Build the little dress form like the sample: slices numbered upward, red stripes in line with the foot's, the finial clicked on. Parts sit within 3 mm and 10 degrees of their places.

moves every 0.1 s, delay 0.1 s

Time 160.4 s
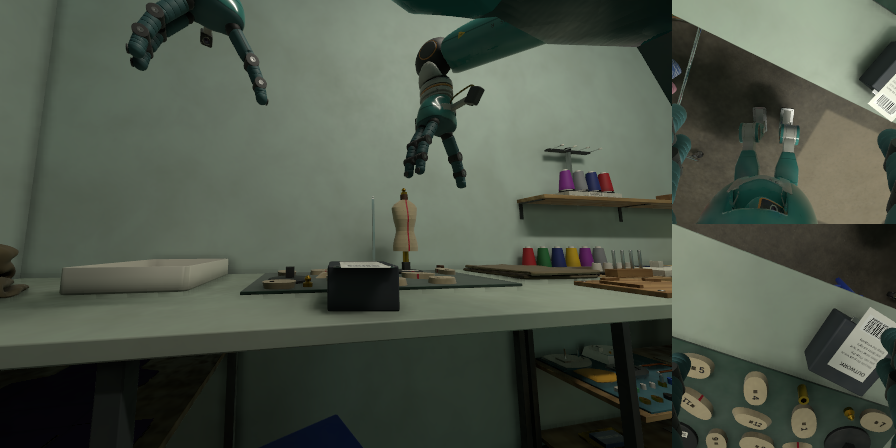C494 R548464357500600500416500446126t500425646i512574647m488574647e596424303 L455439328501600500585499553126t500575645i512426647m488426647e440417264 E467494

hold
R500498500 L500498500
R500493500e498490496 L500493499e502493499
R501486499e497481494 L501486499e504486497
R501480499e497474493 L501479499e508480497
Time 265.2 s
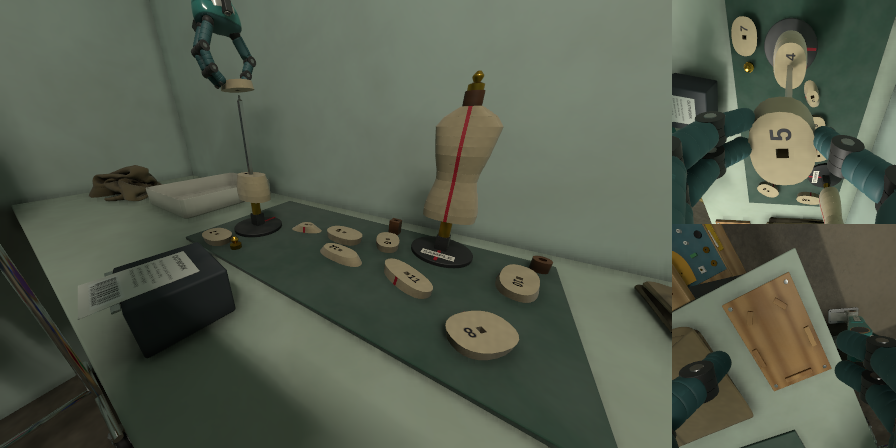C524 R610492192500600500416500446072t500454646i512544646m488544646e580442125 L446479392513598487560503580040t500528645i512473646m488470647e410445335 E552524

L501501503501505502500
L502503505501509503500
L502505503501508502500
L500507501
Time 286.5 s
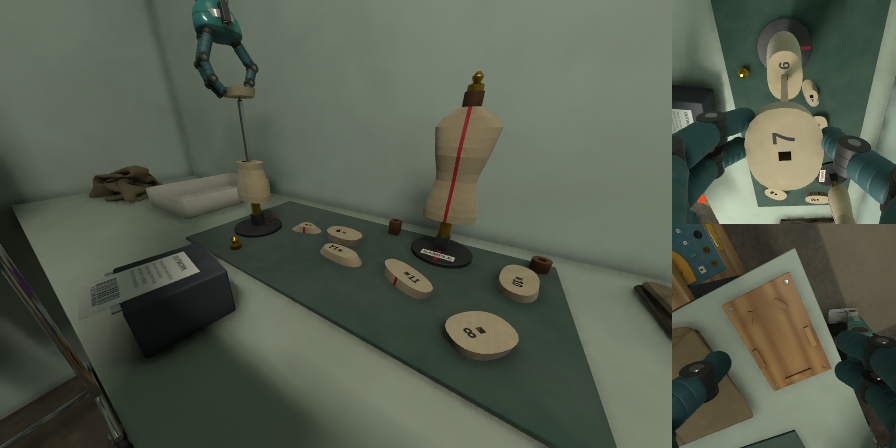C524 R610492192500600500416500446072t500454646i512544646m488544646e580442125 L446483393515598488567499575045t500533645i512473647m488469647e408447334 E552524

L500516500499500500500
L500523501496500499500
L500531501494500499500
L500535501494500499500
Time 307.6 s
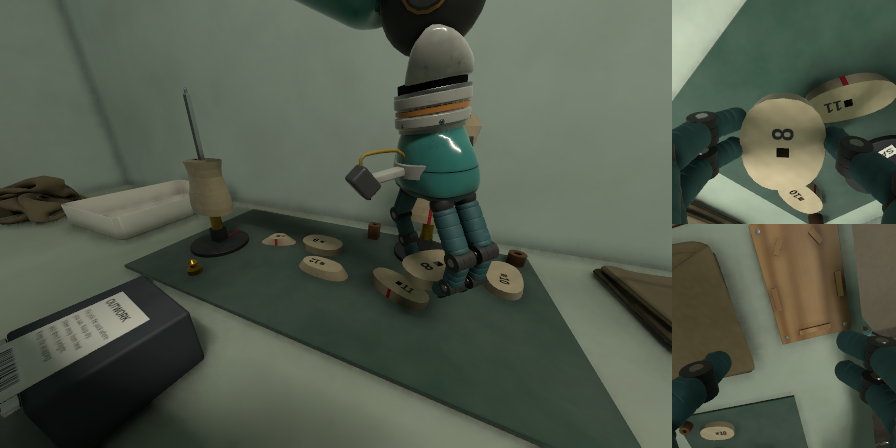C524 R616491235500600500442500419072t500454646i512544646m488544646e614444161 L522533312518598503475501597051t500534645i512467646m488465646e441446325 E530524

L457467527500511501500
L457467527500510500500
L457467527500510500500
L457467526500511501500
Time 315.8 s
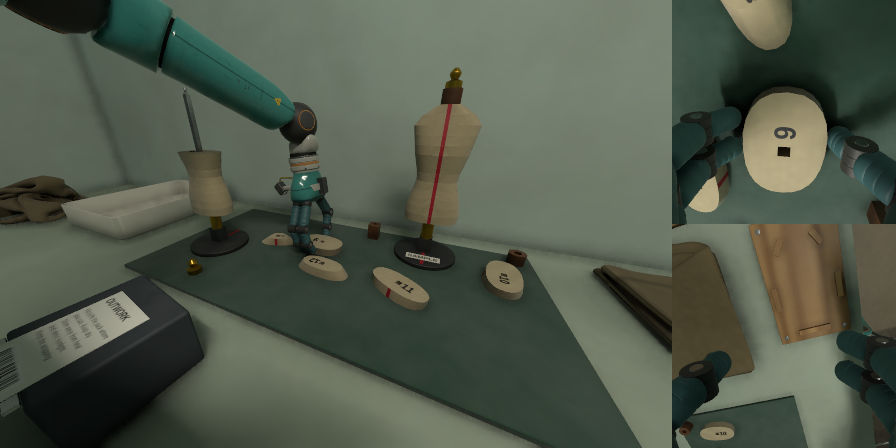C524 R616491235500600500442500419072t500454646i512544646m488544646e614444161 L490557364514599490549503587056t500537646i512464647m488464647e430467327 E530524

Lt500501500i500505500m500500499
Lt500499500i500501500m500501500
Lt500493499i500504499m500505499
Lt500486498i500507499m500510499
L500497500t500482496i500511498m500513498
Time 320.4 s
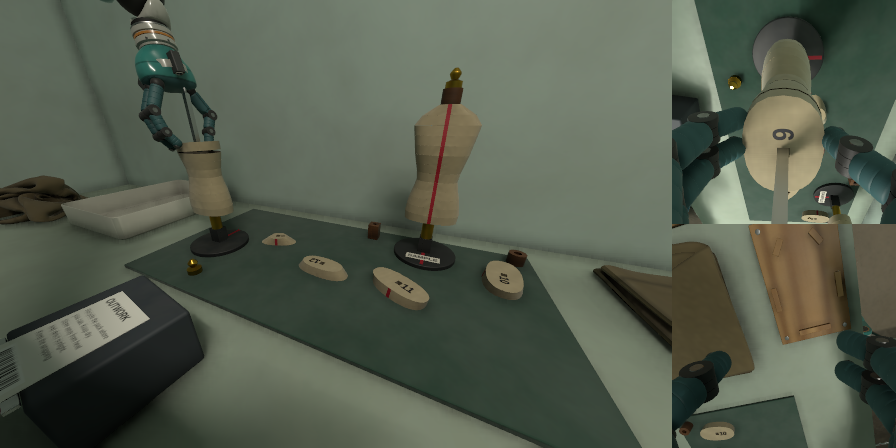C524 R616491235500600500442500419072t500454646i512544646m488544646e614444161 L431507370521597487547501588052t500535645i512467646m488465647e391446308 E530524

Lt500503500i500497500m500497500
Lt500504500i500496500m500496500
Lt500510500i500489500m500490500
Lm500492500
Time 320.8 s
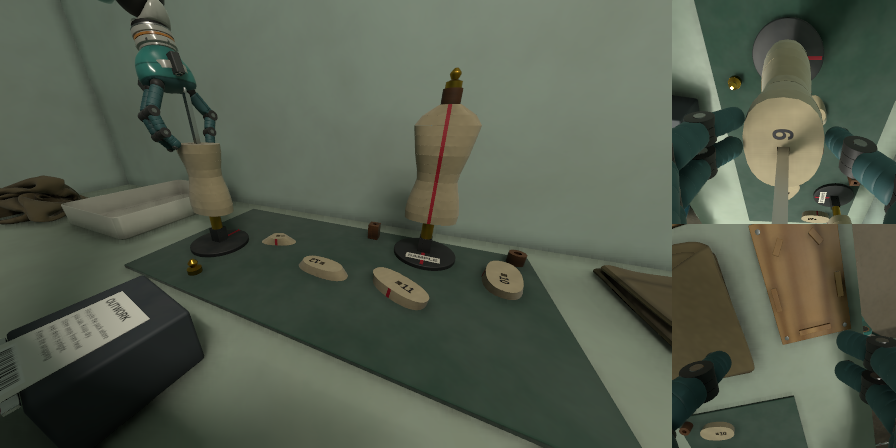C524 R616491235500600500442500419072t500454646i512544646m488544646e614444161 L431507370521597487547501588059t500539645i512464647m488462647e391446308 E530524

hold
hold
hold
hold
L492487504
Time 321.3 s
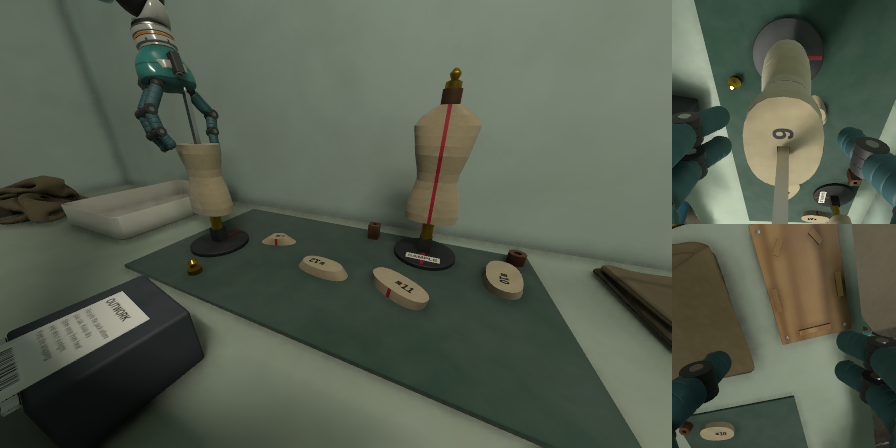C524 R616491235500600500442500419072t500454646i512544646m488544646e614444161 L431506370521597487547501588074t500547645i512455647m488455647e391446308 E530524

L483474506500501501500t500499500i500501500m500501500
L474474497501504502500
L470483482502508503500
L474492463503512505500
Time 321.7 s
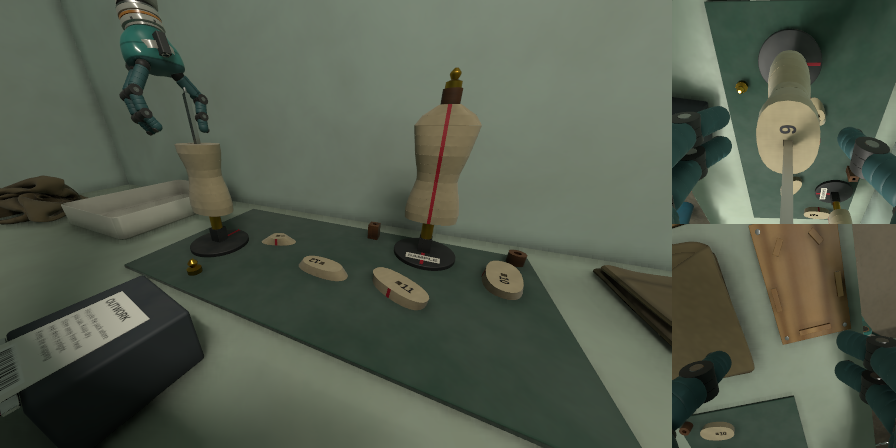C524 R616491235500600500442500419072t500454646i512544646m488544646e614444161 L423498369518598488551501586073t500546645i512455647m488455647e387444304 E530524

L482499448504515506500
L486502442505516506500
L487503442505516505500
L488503443505516505500e471512453
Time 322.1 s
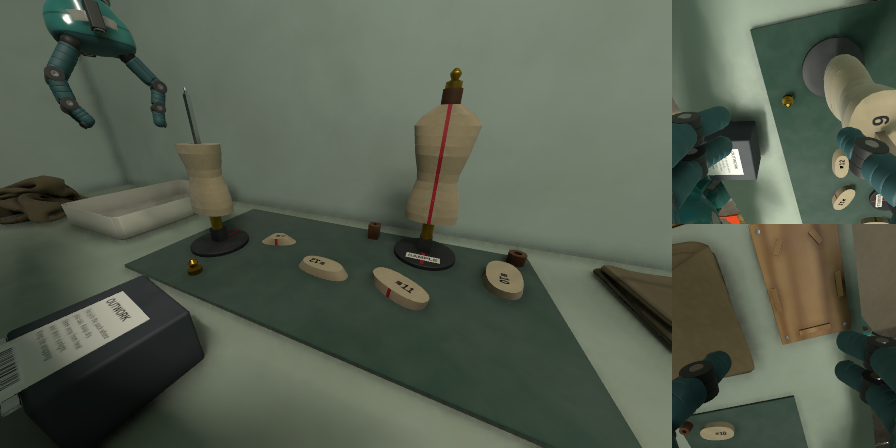C524 R616491235500600500442500419072t500454646i512544646m488544646e614444161 L414497348508599492568500573073t500546645i512456647m488456647e372445285 E530524

L488503445505515505500e475516453
L491503455504512503500
L493502469503508502500
L497501484501505501500
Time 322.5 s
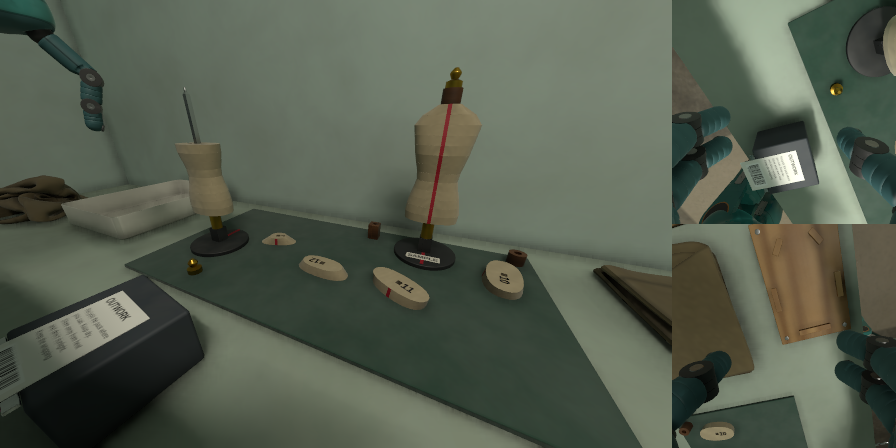C524 R616491235500600500442500419072t500454646i512544646m488544646e614444161 L409498327501600500581500559073t500546645i512456647m488456647e363451268 E530524

hold
L500500500499500500500
hold
B500500501
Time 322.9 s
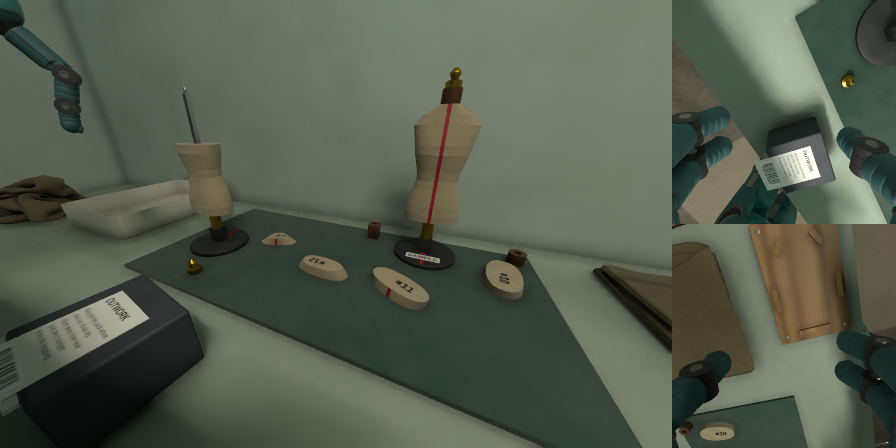C524 R616491235500600500442500419072t500454646i512544646m488544646e614444161 L408498325500600500582500557073t500546645i512456647m488456647e363451266 E530524

B498501508
B495504521
B492506536
B489508549
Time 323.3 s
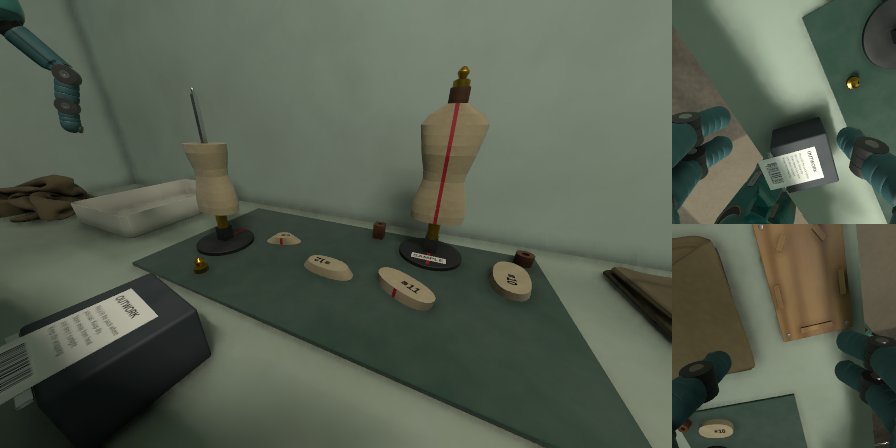C524 R616491235500600500442500419072t500454646i512544646m488544646e614444163 L408498325500600500582500557073t500546645i512456647m488456647e361451264 E530524

B486510560
B483511567
B482512572
B483512573
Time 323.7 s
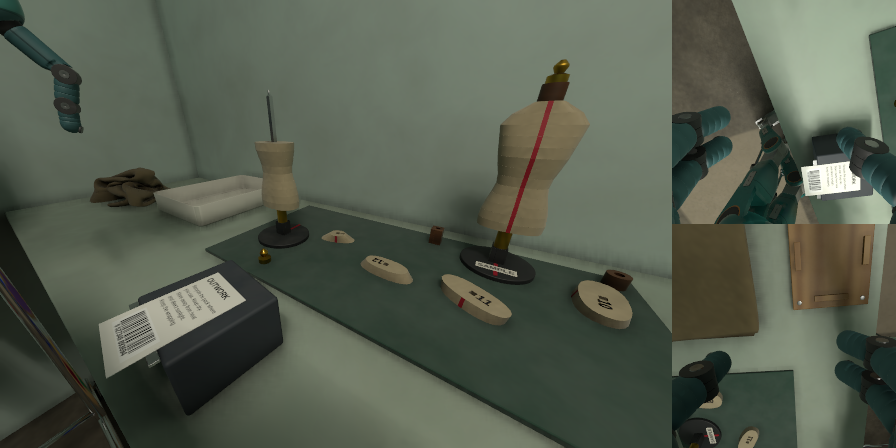C524 R616491235500600500442500419072t500454646i512544646m488544646e614444164 L408498325500600500582500557073t500546645i512456647m488456647e360451262 E530524

L500500500 B484511571
B485510565
B487509556
R501500499500500500500 B490507544
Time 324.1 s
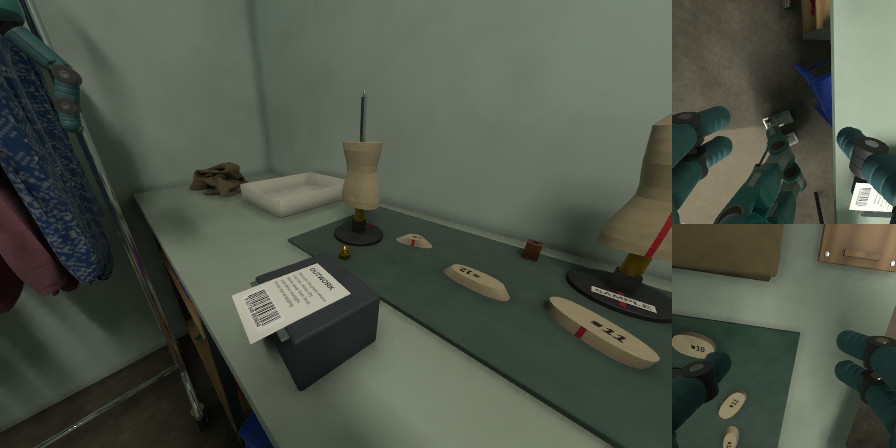C524 R616491235500600500442500419072t500454646i512544646m488544646e614444163 L408498325500600500582500557073t500546645i512456647m488456647e361451264 E530524

B493505530
B496503515
B499502508
B502503513
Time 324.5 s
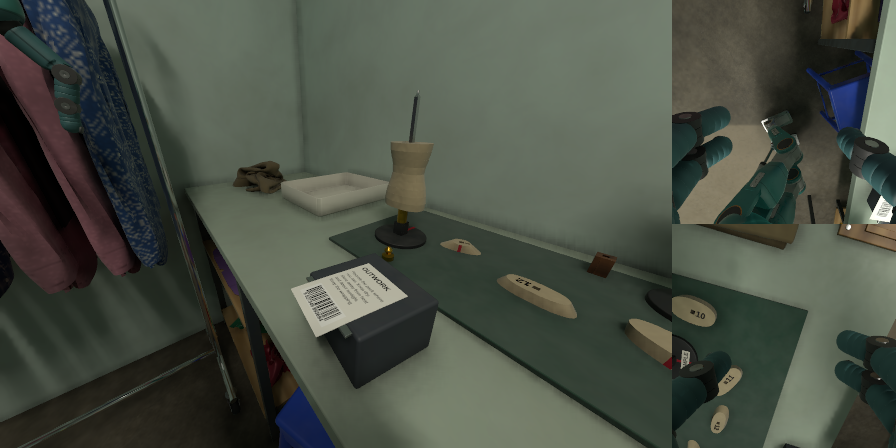C524 R617491234500600500442500419072t500454646i512544646m488544646e614444162 L408498325500600500582500557073t500546645i512456647m488456647e363451266 E530524

B504507527
B506510541
B507513553
B508516562
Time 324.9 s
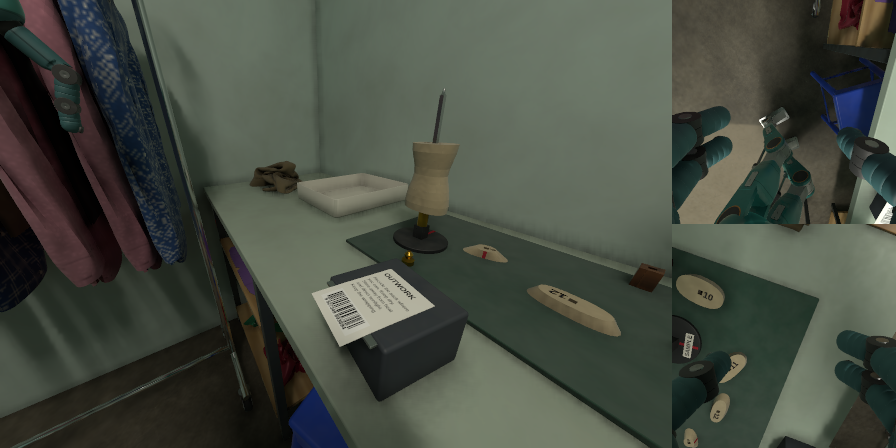C524 R617491234500600500442500419072t500454646i512544646m488544646e614444165 L408498325500600500582500557073t500546645i512456647m488456647e361451264 E530524

B508518569
B508519574
B509520576
R499500500 B509519575
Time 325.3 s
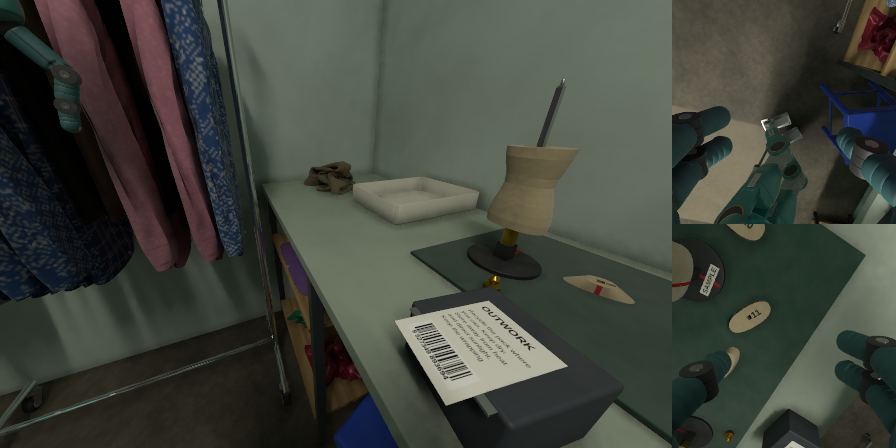C524 R616491235500600500442500419072t500454646i512544646m488544646e614444166 L408498325500600500582500557073t500546645i512456647m488456647e360451264 E530524

B509518571
B508516565
B507514556
B505511546
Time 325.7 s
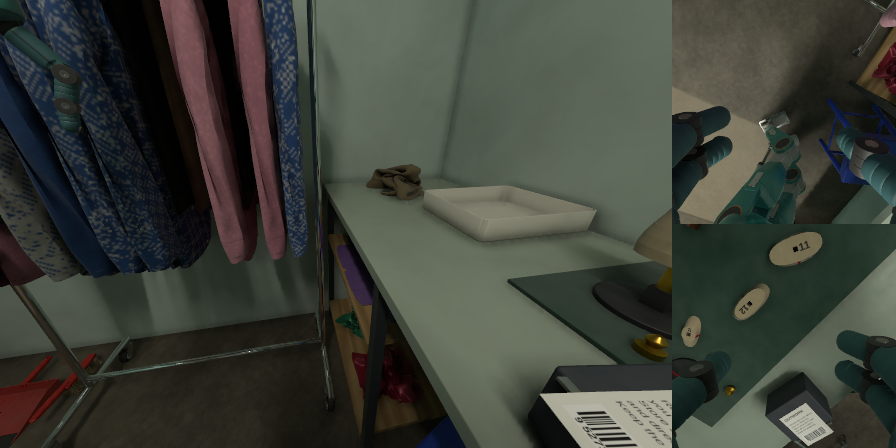C524 R616491235500600500442500419072t500454646i512544646m488544646e614444164 L408498325500600500582500557073t500546645i512456647m488456647e361451264 E530524

B504508534
B503505520
hold
hold
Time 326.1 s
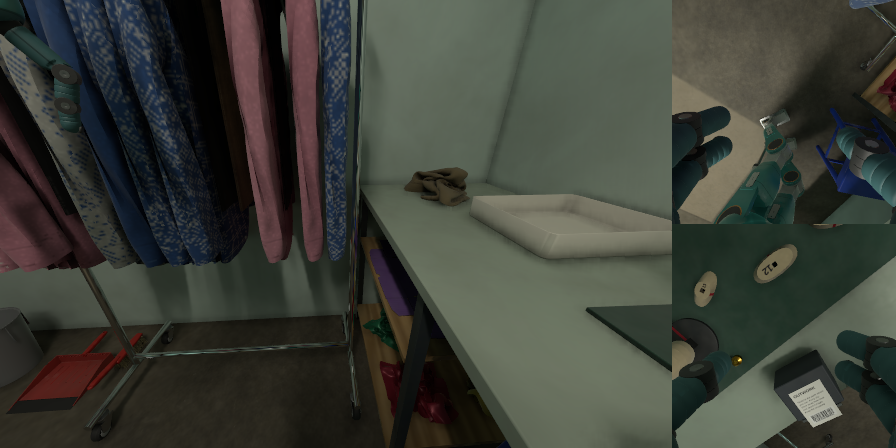C524 R616491235500600500442500419072t500454646i512544646m488544646e614444161 L408498325500600500582500557073t500546645i512456647m488456647e363451266 E530524

hold
hold
hold
hold
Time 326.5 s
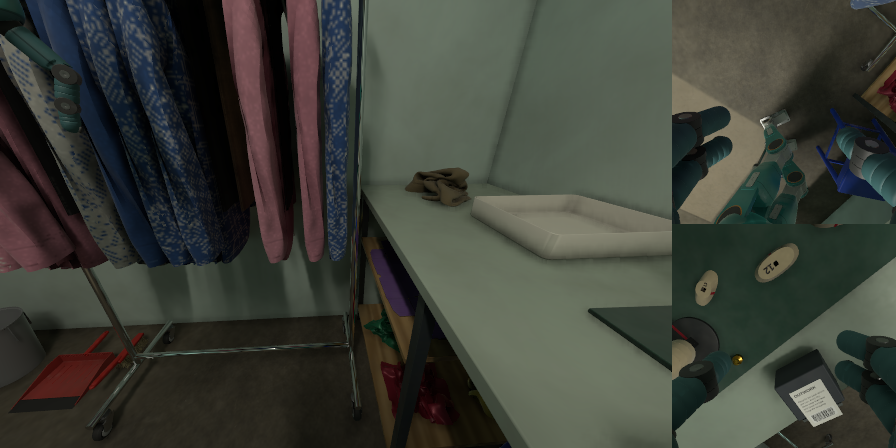C524 R616491235500600500442500419072t500454646i512544646m488544646e614444161 L408498325500600500582500557073t500546645i512456647m488456647e363451266 E530524

E491500
E470500
E440500
E407500
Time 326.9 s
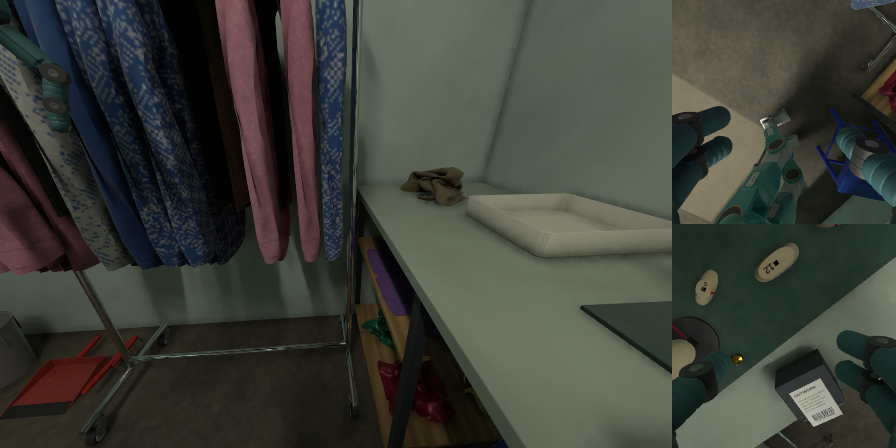C524 R616491242500600500447500415072t500454646i512544646m488544646e618444169 L403498319500600500579500562073t500546645i512456647m488456647e361451258 E526524

E379500
E358500
E345500
E342500
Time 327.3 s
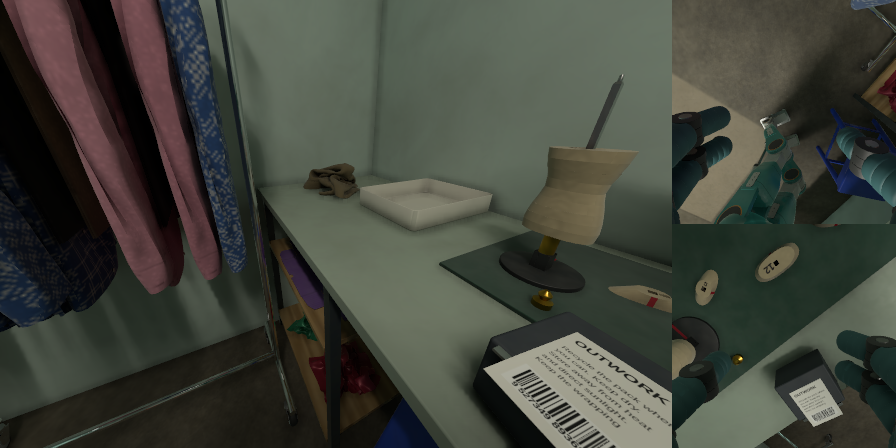C524 R595491298500600500496500400072t500454646i512544646m488544646e633444236 L372498260500600500538500593073t500546645i512456647m488456647e366451186 E497524

E349500
E366500
E391500
E423500
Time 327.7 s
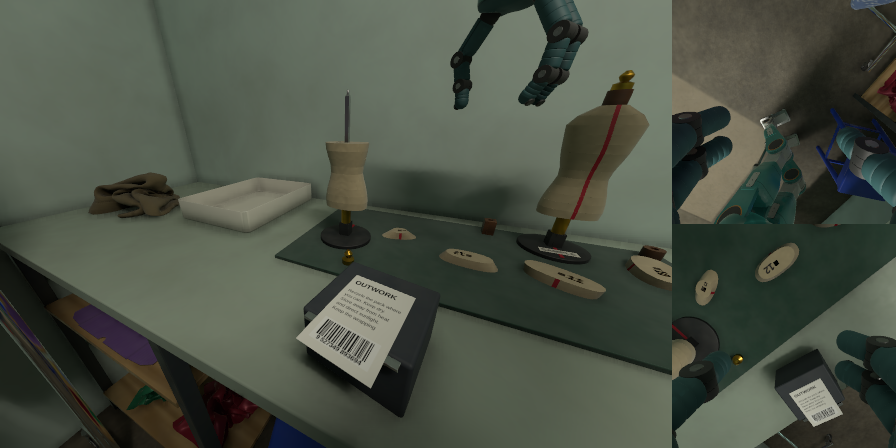C524 R537491343500600500556500417072t500454646i512544646m488544646e605444315 L380498180500600500476500597073t500546645i512456647m488456647e418451116 E460524

E456500
hold
hold
hold
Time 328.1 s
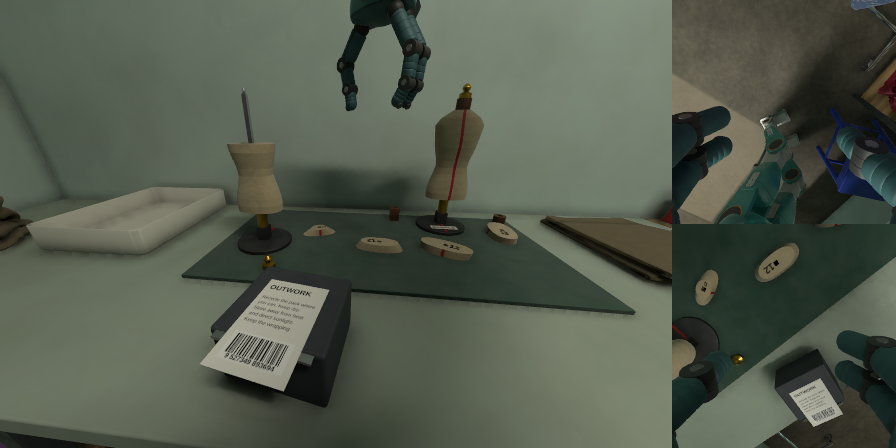C524 R513491348500600500572500430072t500454646i512544646m488544646e585444335 L393498157500600500457500590073t500546645i512456647m488456647e443451103 E449524

hold
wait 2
R516509498500498500500t500504500i500497500m500497500
R533518495500495500500t500513499i500490500m500490500
R547525494500494500500t500503500i500497500m500497500
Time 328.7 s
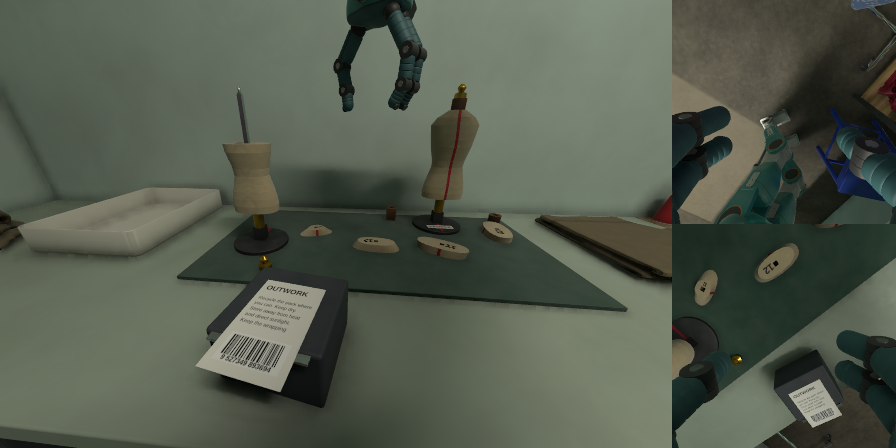C524 R518493348500600500573500432070t500456646i512543646m488543646e592443330 L393498156500600500456500590073t500546645i512456647m488456647e444451102 E448524

R553529496500493500500t500515498i500487499m500487499
R555531500500492500500t500496500i500503500m500503500
R554532503500491500500i500503500m500503500e532493460
R553532507500491500500e526496465
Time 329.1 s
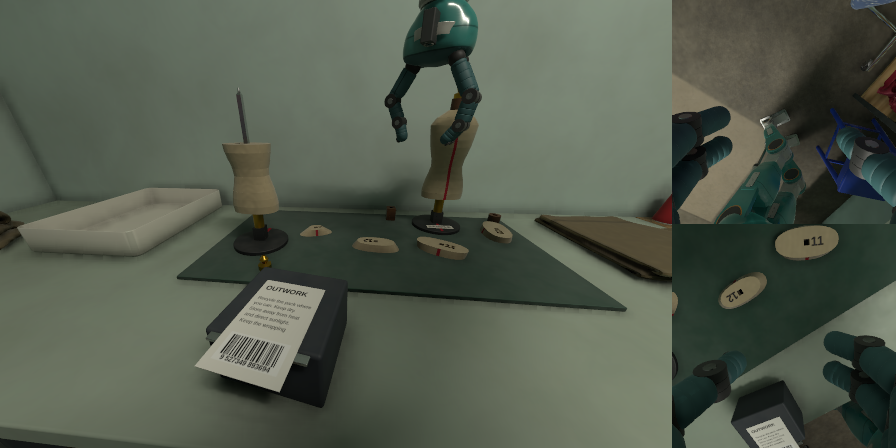C524 R540506347500600500580500440054t500464645i512536646m488536646e608439313 L393498156500600500456500590073t500546645i512456647m488456647e444451102 E448524

R553533510500492500500e519496470
R553533514500492500500e513496477
R551533518500491499500e508499486
R549533523500491499500e504502495
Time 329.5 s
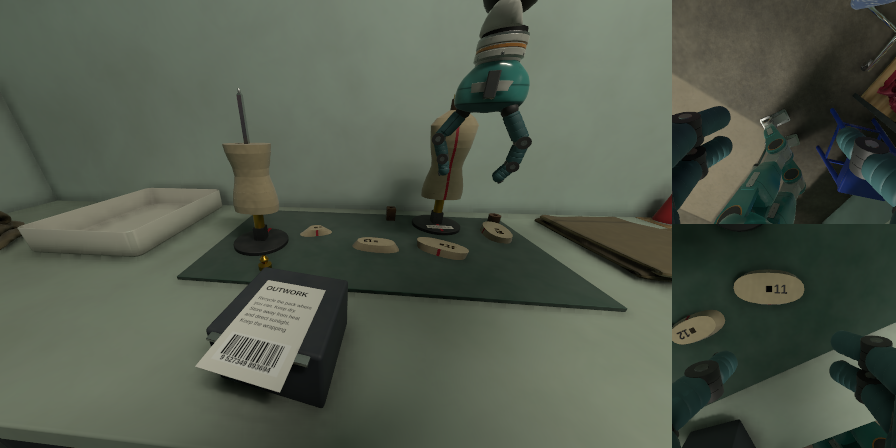C524 R562521351500600500587500451064t500458645i512540646m488540646e614438303 L393498156500600500456500590073t500546645i512456647m488456647e444451102 E448524

R547533526500491500500e500504502
R545532529501491500500e497506509
R544531532501492499500e494509516
R541531535500492499500e491512523
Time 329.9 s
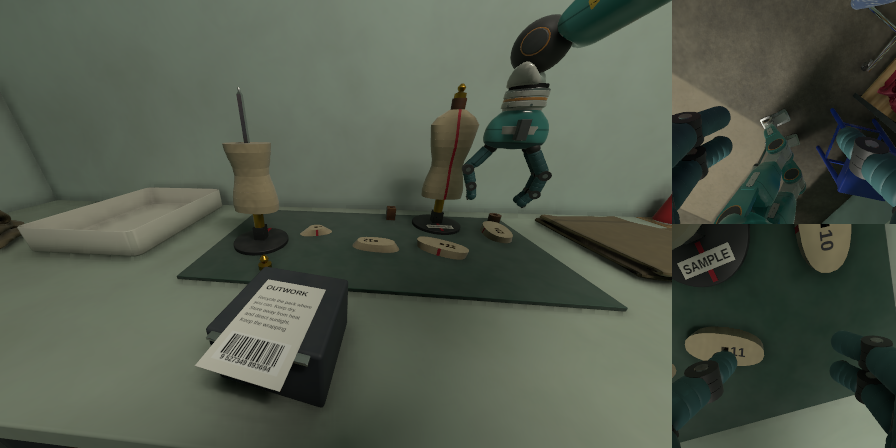C524 R583534363500600500593500462065t500458645i512540646m488540646e613440307 L393498156500600500456500590073t500546645i512456647m488456647e444451102 E448524

R538529536500492500500
R530523532501493500500
R521517524501495499500
R510508513
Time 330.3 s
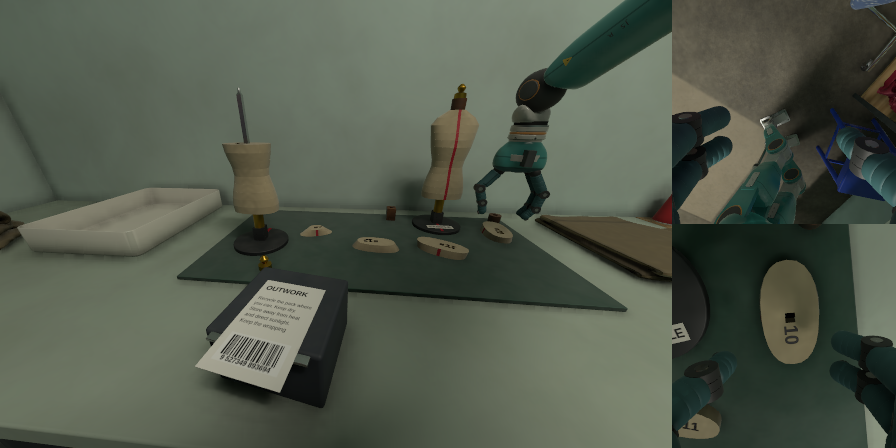C524 R598546376500600499596500472065t500458645i512540646m488540646e607445317 L393498156500600500456500590073t500546645i512456647m488456647e444451102 E448524

R503502504
hold
hold
R498508499
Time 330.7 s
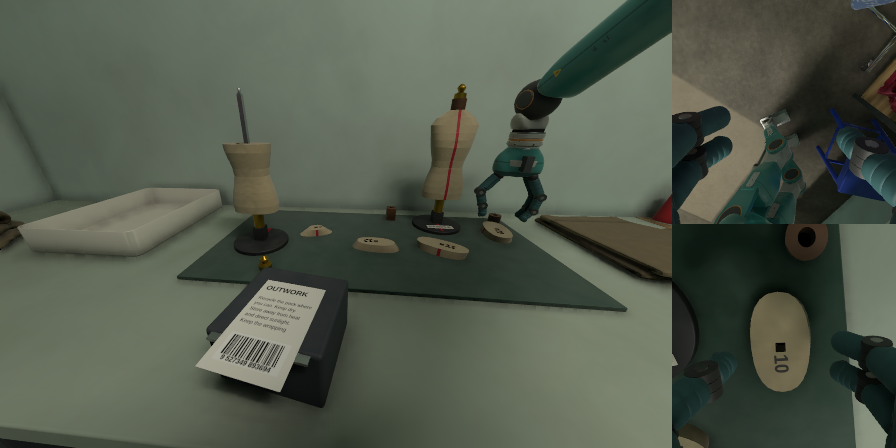C524 R599547378500600500596500473065t500458645i512540646m488540646e607446318 L393498156500600500456500590073t500546645i512456647m488456647e444451102 E448524

R497516498
R497519498500501500500
R498517498
R499513498
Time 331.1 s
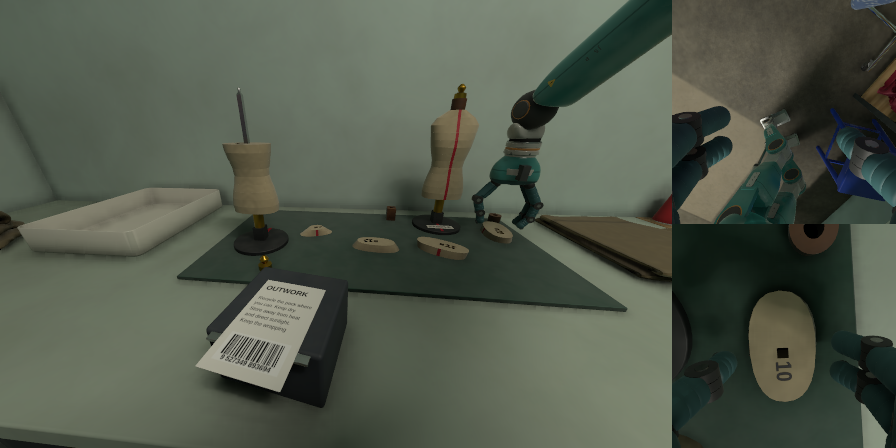C524 R598553378500600500596500472065t500458645i512540646m488540646e604447322 L393498156500600500456500590073t500546645i512456647m488456647e444451102 E448524

R500510498t500504500i500496500m500496500
R500506499t500505500i500495500m500495500
Rt500505500
Rt500505500i500495500m500495500
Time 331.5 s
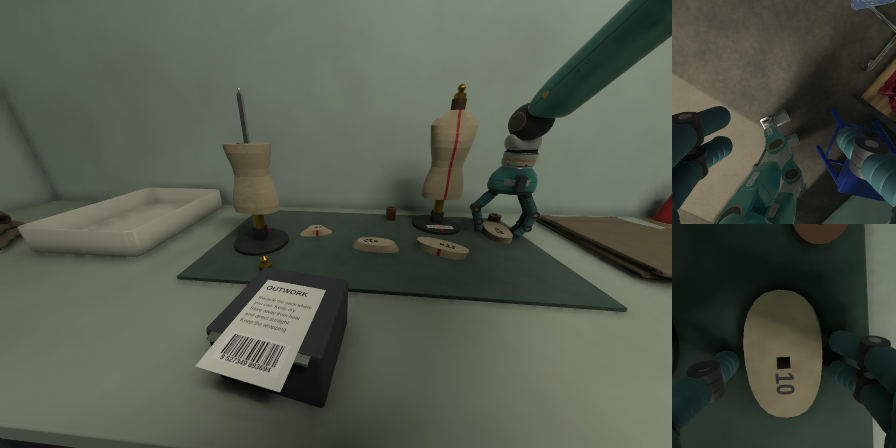C524 R598557377500600500596500472058t500462645i512537646m488537646e603448323 L393498156500600500456500590073t500546645i512456647m488456647e444451102 E448524

Rt500505500i500495500m500495500
Rt500505500i500495500m500495500
Rt500500501i500495500m500495500
Rt500503500i500498500m500498500
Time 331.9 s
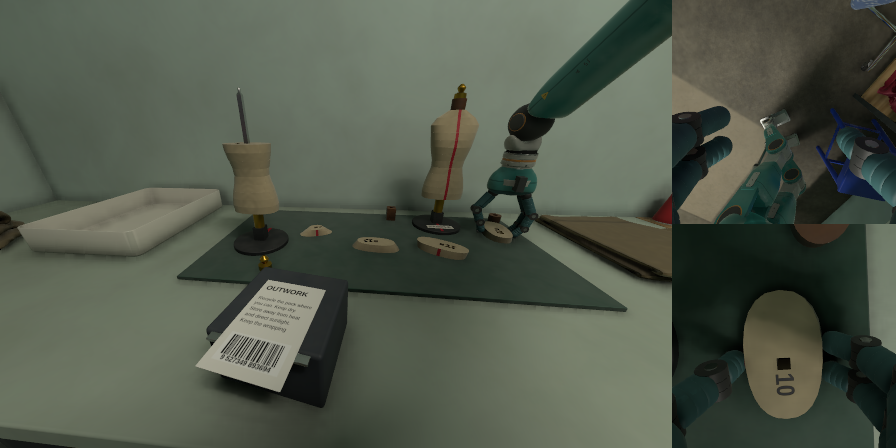C524 R598557377500600500596500472051t500465646i512533647m488533647e603448323 L393498156500600500456500590073t500546645i512456647m488456647e444451102 E448524

Rt500510498i500494499m500494499
Rt500517496i500491498m500491498
R500498500t500517496i500489498m500489498
R498484498t500517496i500487497m500487497
R494468493500502500500e514486480
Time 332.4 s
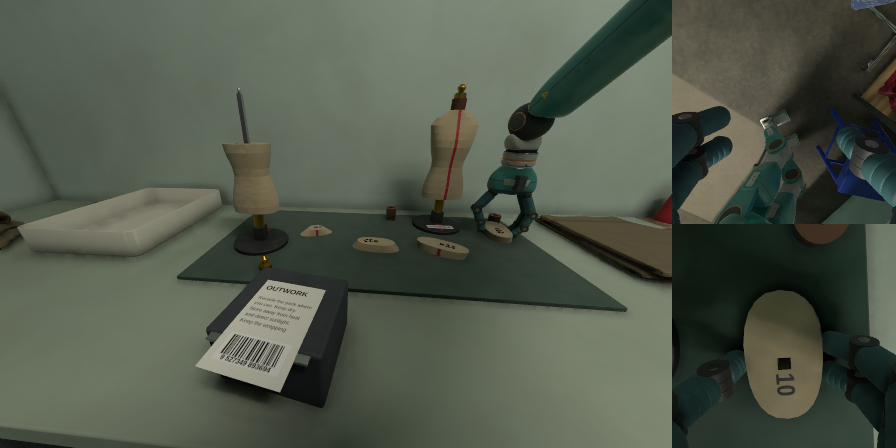C524 R598554377500600500596500472048t500467645i512532647m488532647e604447321 L393498156500600500456500590073t500546645i512456647m488456647e444451102 E448524

R483461482500506500500
R470463471500509500500
R461465469500512500500
R457466471500513500500
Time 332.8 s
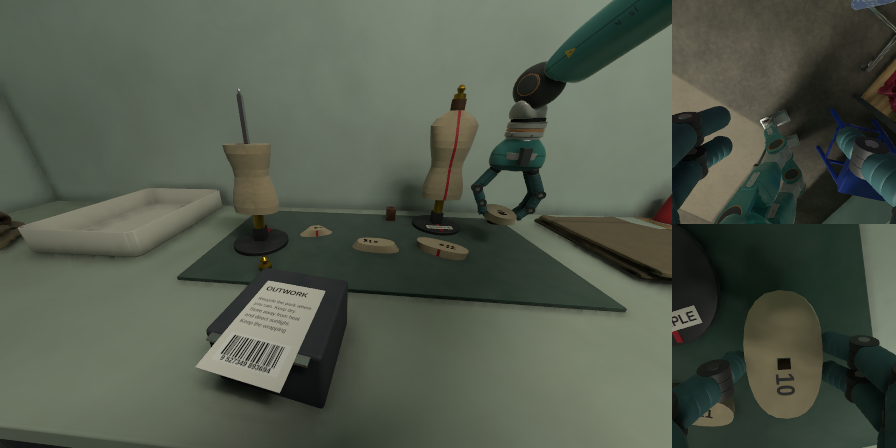C524 R586538367501600501592500461048t500467645i512532647m488532647e610439310 L393499156500600500456500590073t500546645i512456647m488456647e444451102 E448524

R455466476500514501500
R453466480499515501500e501496494
R451467485499516501500e498501503
R448467489499516501500e494502511
